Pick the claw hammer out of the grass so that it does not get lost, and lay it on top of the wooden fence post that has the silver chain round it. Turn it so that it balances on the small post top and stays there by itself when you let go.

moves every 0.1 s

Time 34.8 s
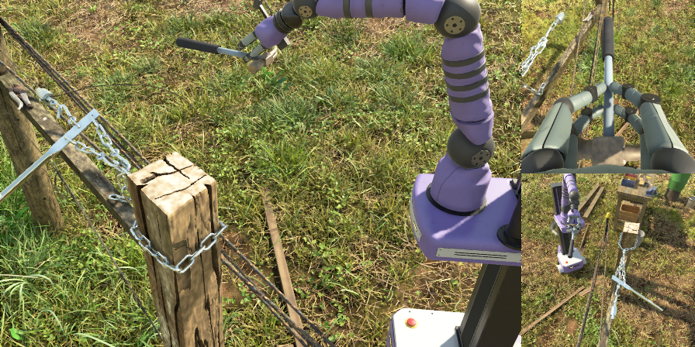C538 R488652577438567539553500585003t518490646i518510647m482513643r482487643e607609526

R472474459500489501500
R473478457500489501500
R474481454500488501500
R475484453500487501500
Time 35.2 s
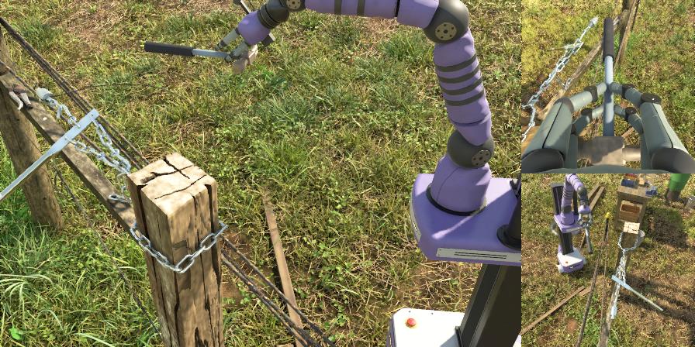C538 R476643557431567528538500593003t518490646i518510647m482513643r482487643e601611524

R476487452500487501500
R477490451500487501500
R479492449500487501500
R481494448500487501500
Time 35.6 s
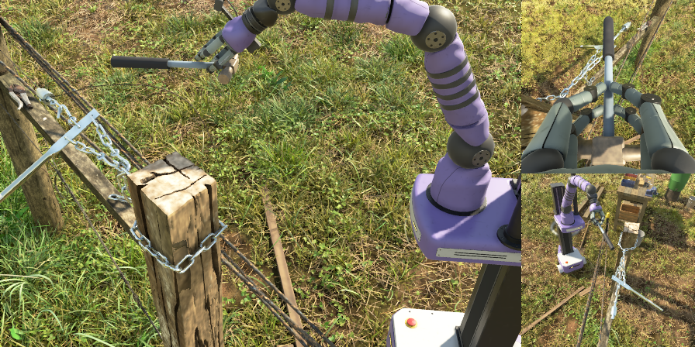C538 R466639534426566514519500598003t518490646i518510647m482513643r482487643e594615521

R482497448500487501500
R483499447500487501500
R485501447500488500500
R487503446500488500500
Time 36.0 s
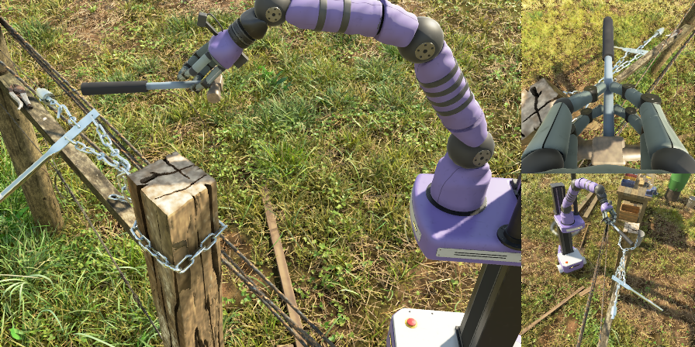C538 R458640510425566500500500600003t518490646i518510647m482513643r482487643e587619517

R488505447500488501500
R490507447499488501500
R491508446499488501500
R492510447500489501500
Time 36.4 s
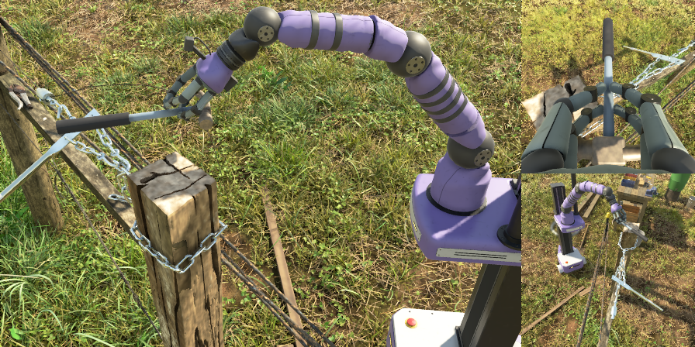C538 R453644486425565486482500598003t518490646i518510647m482513643r482487643e580625511

R494512447500489501500
R495513448499490500500
R496514453499491500500
R497515460500493500500
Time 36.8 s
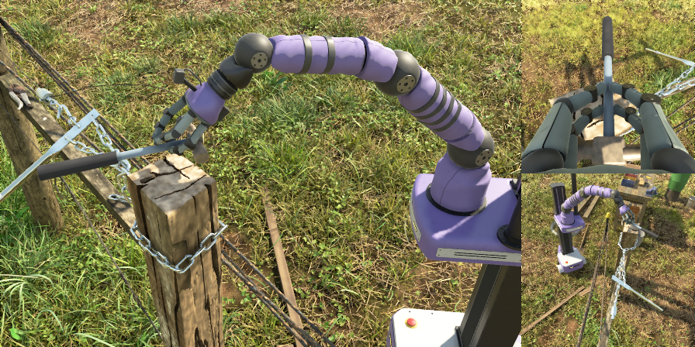C538 R451651464428565476468500595003t518490646i518510647m482513643r482487643e573632504

R499513468500495500500
R500512475500496500500
R500509482499497501500
R500506489499498501500
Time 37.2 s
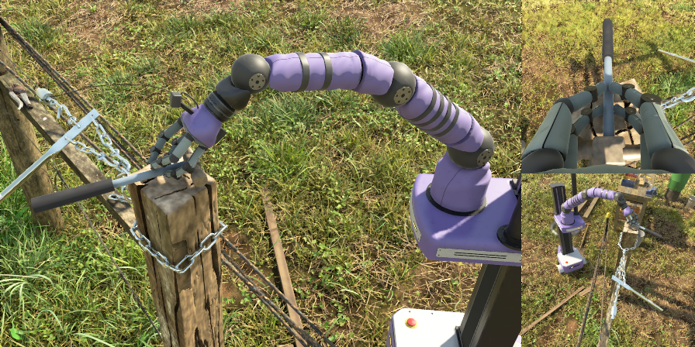C538 R450656453429564472463500593003t518490646i518510647m482513643r482487643e571637500

R501502496500499500500
hold
hold
hold
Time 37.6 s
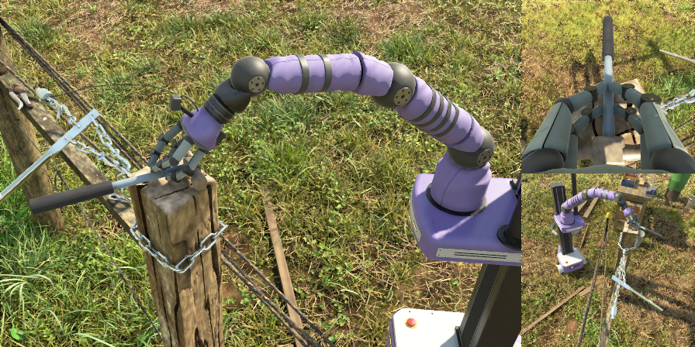C538 R450657453429564471463500593003t518490646i518510647m482513643r482487643e570637499

hold
hold
hold
hold
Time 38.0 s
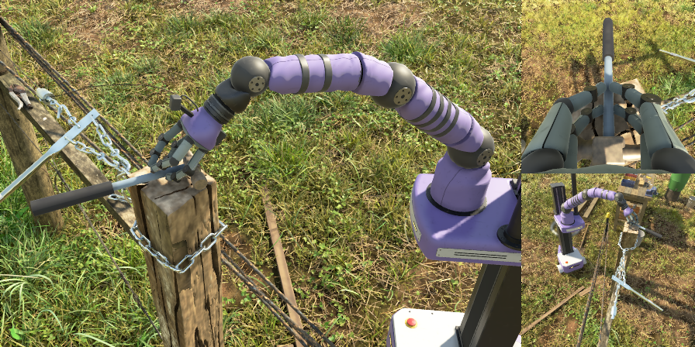C538 R450657453429564471463500593003t518490646i518510647m482513643r482487643e570637499

R501499501
R501500503
R500501504
R500501504
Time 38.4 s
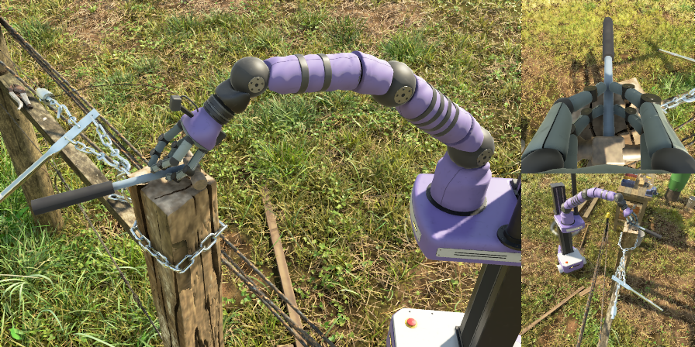C538 R450657454429564471463500593003t518490646i518510647m482513643r482487643e571637500

R500501504
R500501504
R500502504
R500502504
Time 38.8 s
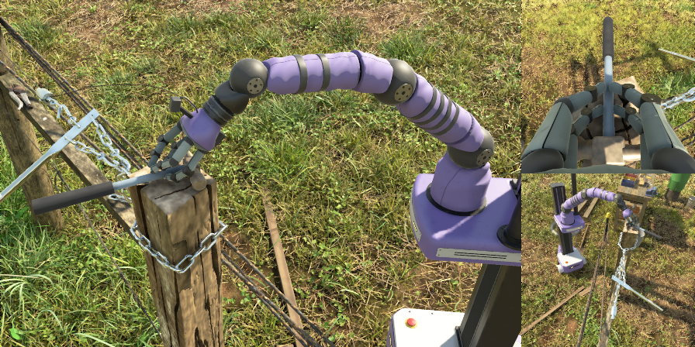C538 R450659455429564471463500593003t518490646i518510647m482513643r482487643e571636501

R500501503
R501501502
R501502501
R501502500
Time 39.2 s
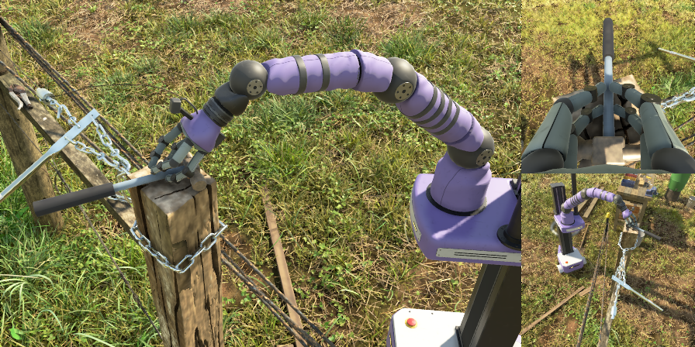C538 R449660456429564471463500593003t518490646i518510647m482513643r482487643e571635501

R501503500
R501503500
R501503500
R501505500
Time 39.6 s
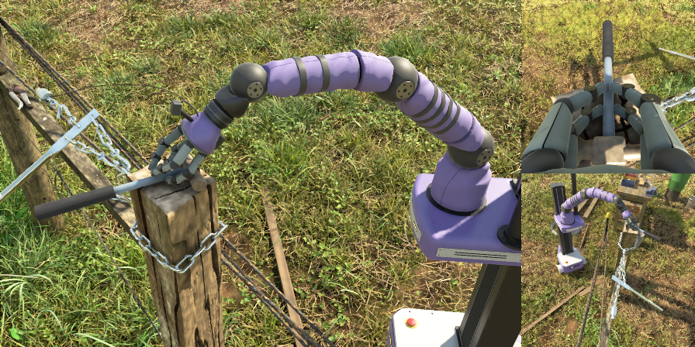C538 R449661456429564471463500593003t518490646i518510647m482513643r482487643e572635501

R501499500
hold
hold
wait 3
Rt500492500i500508500m500500499r500500499
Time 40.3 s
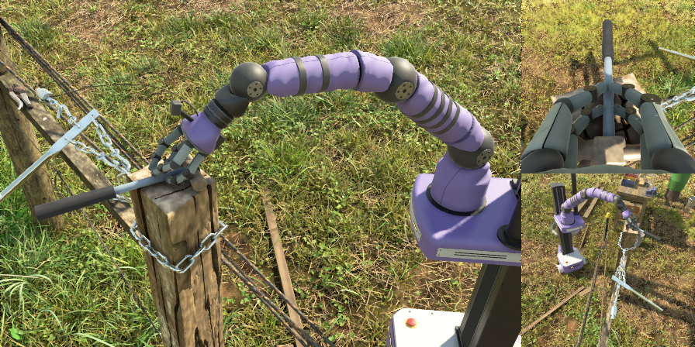C538 R450661456429564471463500593003t518490646i518510647m482513643r482487643e571635501

Rt500482500i500509499m500508498r500492498
Rt500481500i500510499
Rt500486500i500511500m500508498r500492498
Rt500494500i500513501m500514502r500486502
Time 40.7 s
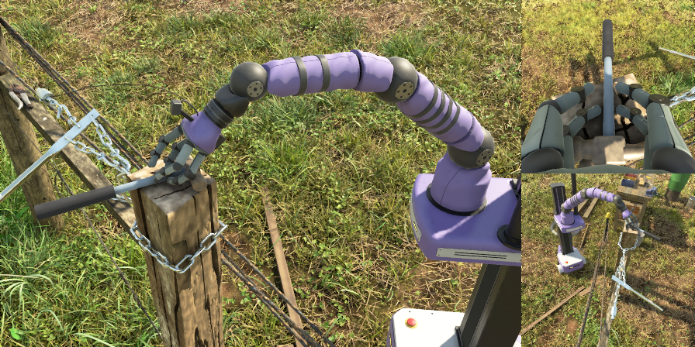C538 R450661456429564471463500593033t518471647i518520646m482521641r482480641e571635501

Ri500511501m500512504r500488504
Rm500507503r500493503
Rm500502503r500497503
Rm500501503r500498503
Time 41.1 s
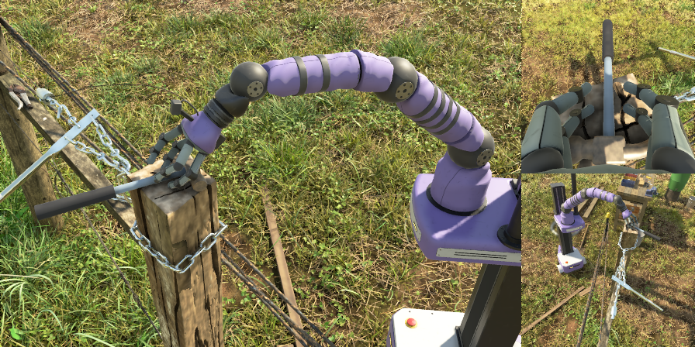C538 R450661456429564471463500593045t518469647i518530647m482531645r482470645e571635501

R500501500m500499503
Rm500500503r500498503
Rm500501502
R499501500m500501501r500499501
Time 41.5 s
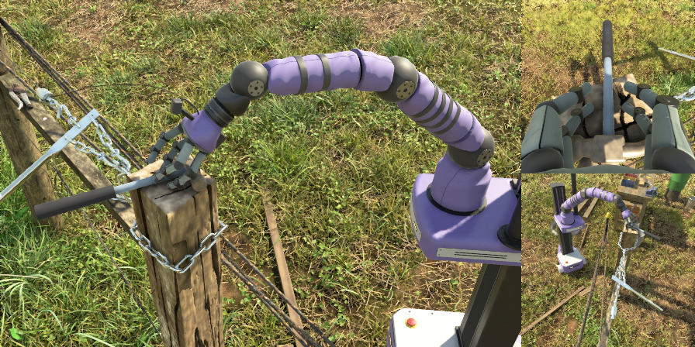C538 R450660456429564471463500593045t518469647i518531647m482530648r482469648e572635501

R500497500m500501499r500500499
R503490501
R512477504t500496500i500504500m500505499r500497499
R521467508t500491500i500509500m500510499r500491499
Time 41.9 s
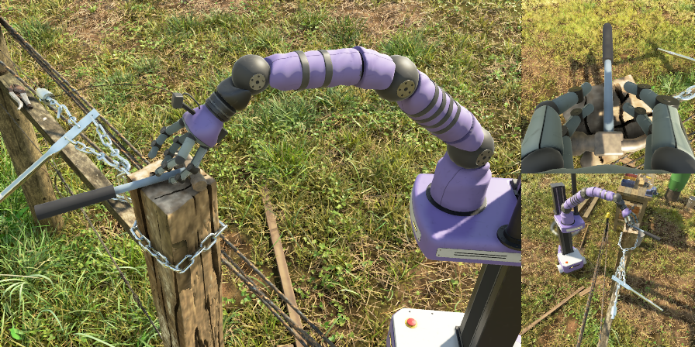C538 R452656457429564471463500593047t518468647i518531647m482532647r482468647e573633502

R528467511t500486500i500514500m500514499r500486499
R532471513t500483500i500517500m500516500r500483500
R535475514t500485500i500516500m500515500r500484500
R536479514
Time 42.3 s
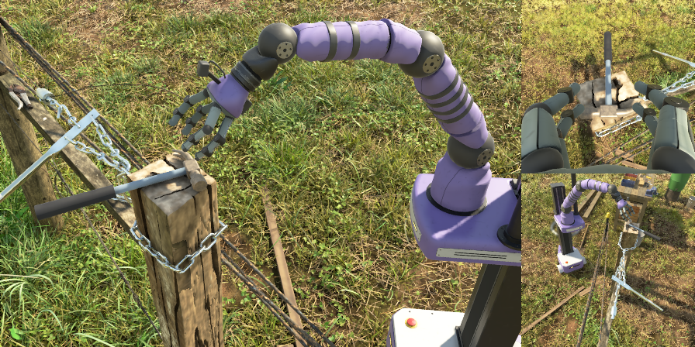C538 R465643462429564471463500593082t518450647i518549647m482549647r482451647e587621507

R533484513
R528487511
R521491509
R515494506
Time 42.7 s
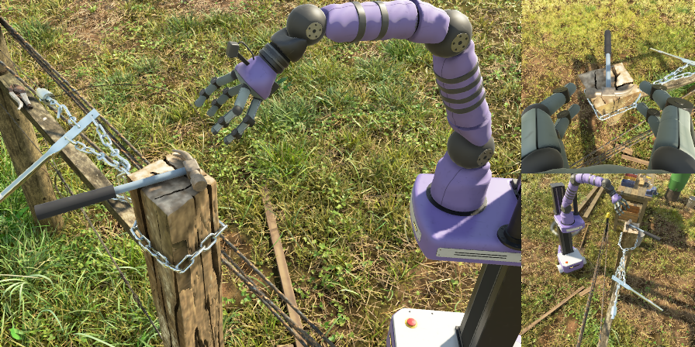C538 R478637467429564471463500593091t518446647i518554647m482554647r482446647e600613512

R507497503
R502499501
R500500500
hold
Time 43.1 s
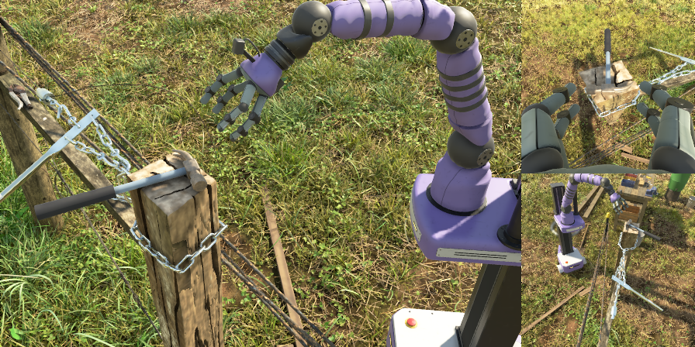C538 R480636468429564471463500593092t518446647i518554647m482554647r482446647e601612513

hold
hold
hold
hold
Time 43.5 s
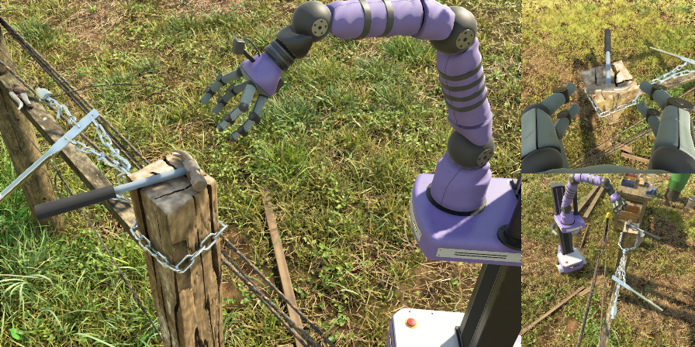C538 R480636468429564471463500593092t518446647i518554647m482554647r482446647e601612513

hold
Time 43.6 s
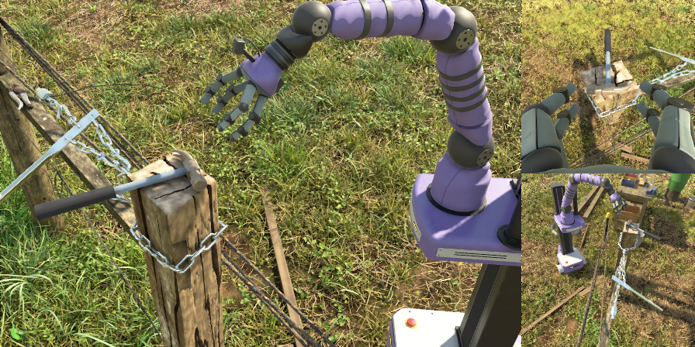C538 R480636468429564471463500593092t518446647i518554647m482554647r482446647e601612513

hold
hold
hold
hold
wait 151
done
